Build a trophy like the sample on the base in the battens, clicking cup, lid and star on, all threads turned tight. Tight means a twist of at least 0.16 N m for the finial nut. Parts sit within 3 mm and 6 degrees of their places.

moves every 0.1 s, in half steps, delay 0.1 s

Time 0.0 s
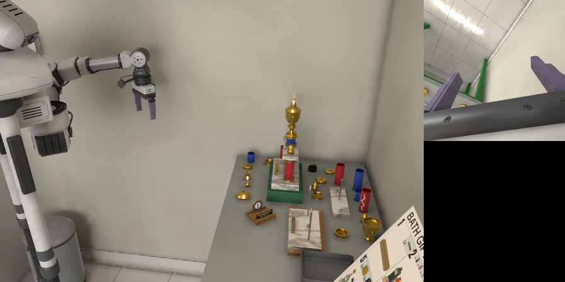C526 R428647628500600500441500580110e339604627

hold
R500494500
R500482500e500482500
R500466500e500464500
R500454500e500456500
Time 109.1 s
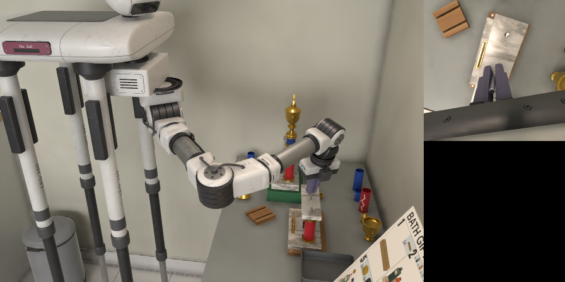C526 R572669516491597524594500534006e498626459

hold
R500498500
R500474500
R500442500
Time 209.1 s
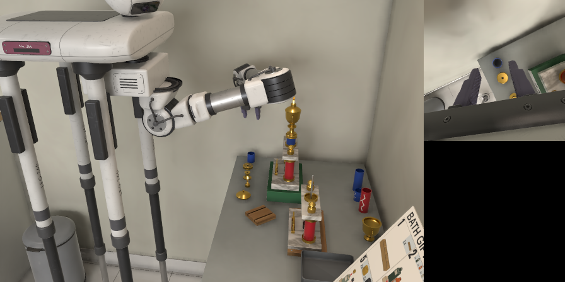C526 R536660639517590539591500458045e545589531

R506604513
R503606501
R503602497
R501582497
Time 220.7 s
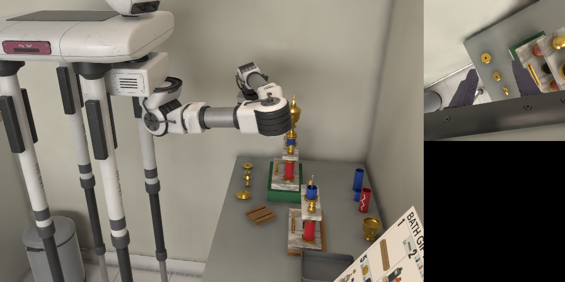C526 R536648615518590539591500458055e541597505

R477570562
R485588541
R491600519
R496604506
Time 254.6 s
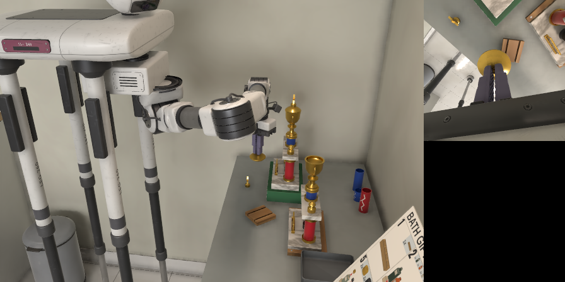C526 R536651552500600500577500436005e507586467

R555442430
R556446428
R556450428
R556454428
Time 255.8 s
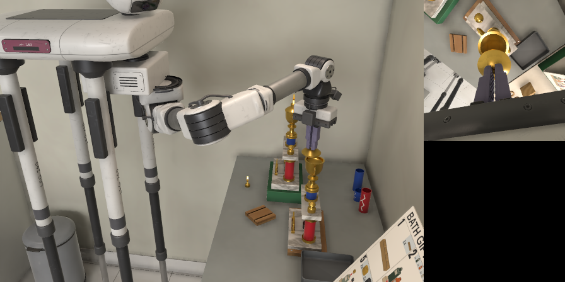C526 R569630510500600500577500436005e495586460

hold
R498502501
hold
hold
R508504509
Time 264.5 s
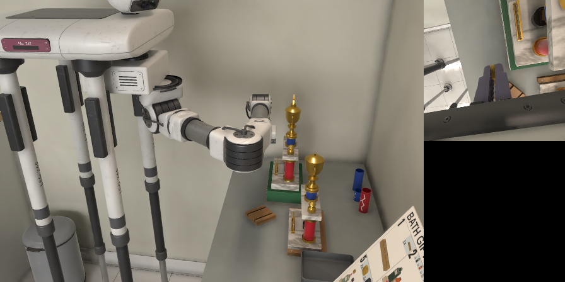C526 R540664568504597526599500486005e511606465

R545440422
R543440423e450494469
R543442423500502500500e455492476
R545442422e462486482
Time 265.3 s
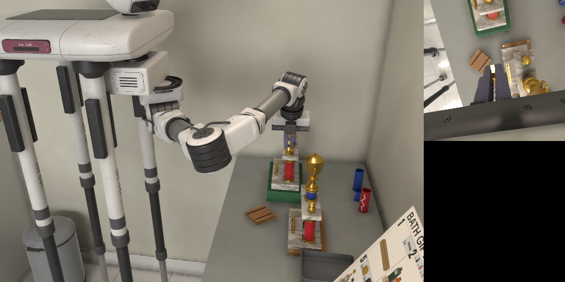C526 R559638534504597526599500485005e493599456

R543442423
R542448425498502501500
R538458431
R526482454
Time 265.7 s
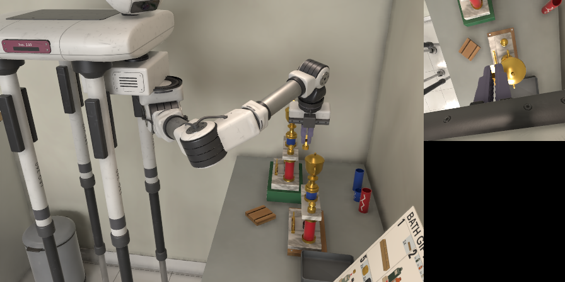C526 R568626517504596526599501483005e492595456

R512506477
R506510493
hold
hold
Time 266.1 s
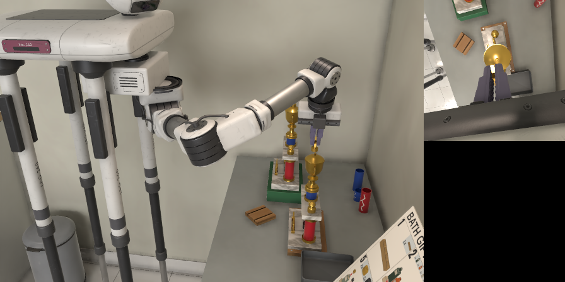C526 R571626512504597526599501483005e492596456

hold
R506508513499500498500
R510518524
R508520518
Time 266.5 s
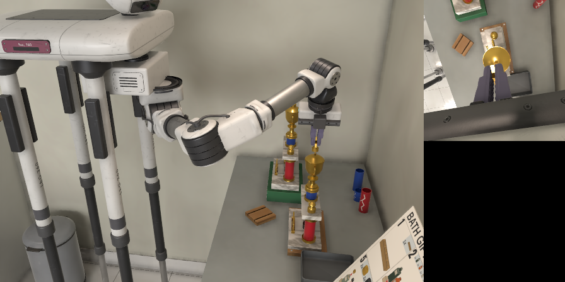C526 R572627515504597525599500483005e494596457

R503518507
R500518500
R500518500
R500516500
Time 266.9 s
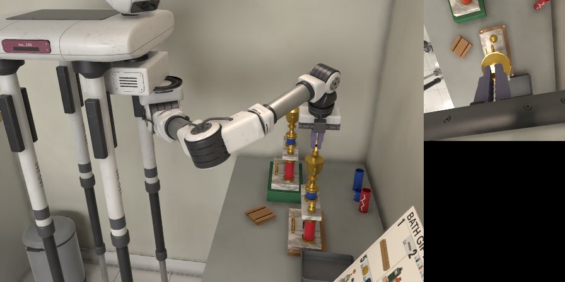C526 R572631516505597525599500483005e494598456

R500516500
R500524500
R502530499
R502530499
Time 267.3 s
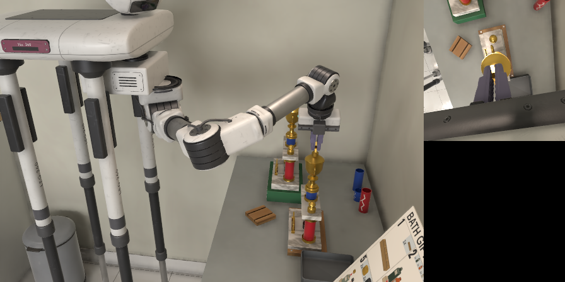C526 R572631516506597526599499483005e494599456

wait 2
R502522499
R502514499
R500506500
R500498500
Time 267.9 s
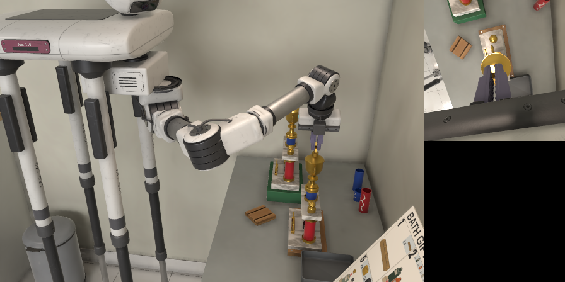C526 R572631516505597526599499483005e494599456

R500496500
hold
hold
R500500500
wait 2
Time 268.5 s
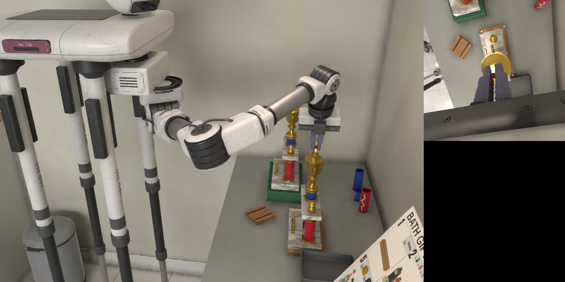C526 R572631516504597525599500483005e494598456

hold
R500500500500500500510
hold
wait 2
R500488500
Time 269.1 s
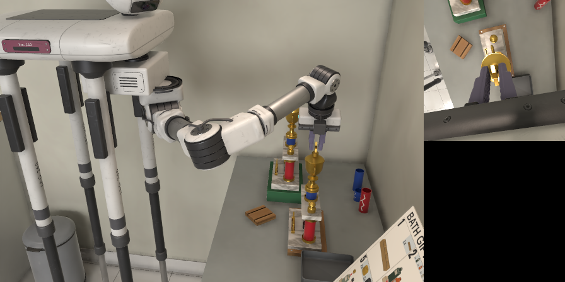C526 R572631516504597525599500483015e494598456

R500458500
R492438501500500500528
R472444506
R446462510500500500539
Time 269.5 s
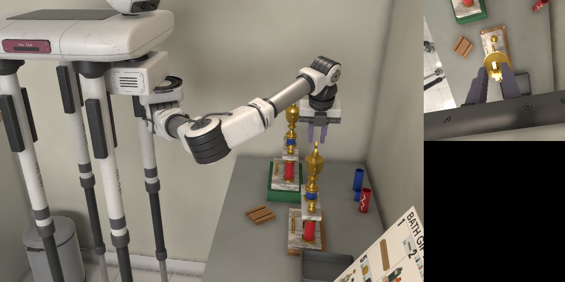C526 R572624516505597525599500483029e494594457

R418482518
R398496522500500500537
R393502525
R398502522501500502528
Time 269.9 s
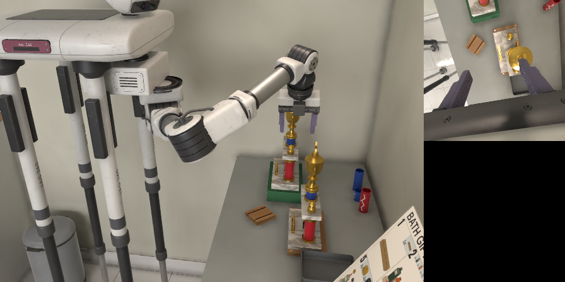C526 R552618520505597525599499483090e480593453

R414500518
R437500514
R468502507
hold
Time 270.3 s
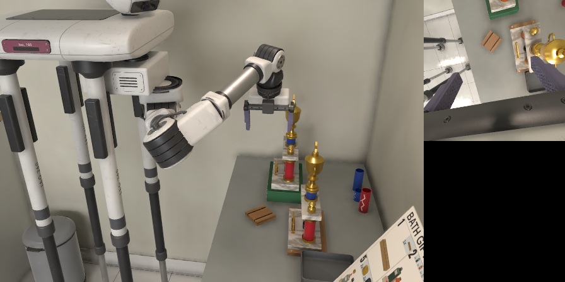C526 R537618523505597525598499483110e472593451

hold
hold
hold
hold
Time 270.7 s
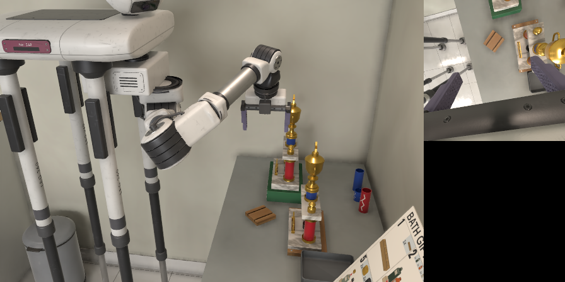C526 R536619524505597525599500483110e471594451

hold
hold
hold
hold
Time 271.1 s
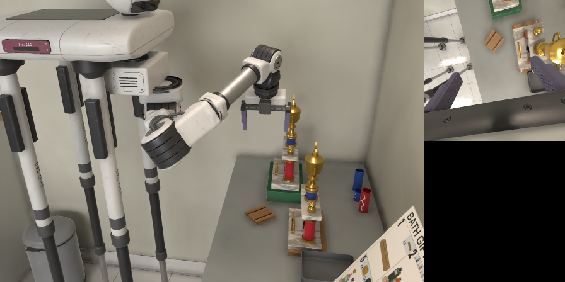C526 R536619524505597525599500483110e471594451

hold
hold
hold
hold
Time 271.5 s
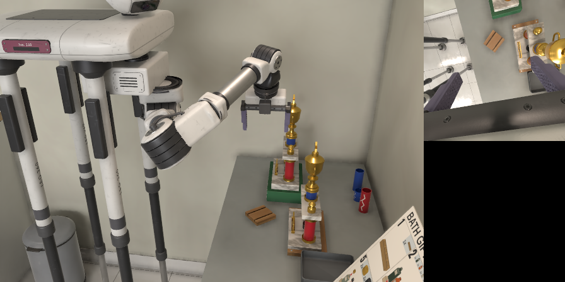C526 R536619524505597525599500483110e471594451

done
